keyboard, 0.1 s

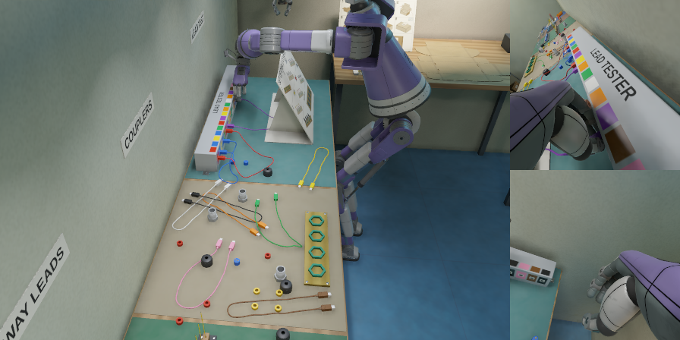R 120 632 2021, -1 100 1, -90 -1 43, 23, tips 15 28 124, 24 65 125, 6 66 125, -10 40 66. L -78 910 1727, 0 100 0, 11 0 99, 8, tips 13 -35 124, 22 -59 125, 6 -59 125, -11 -43 56. Base. Camera 966, 0 60 80, 100 1 0

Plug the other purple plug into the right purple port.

R> x1 L> d4 f1 z2
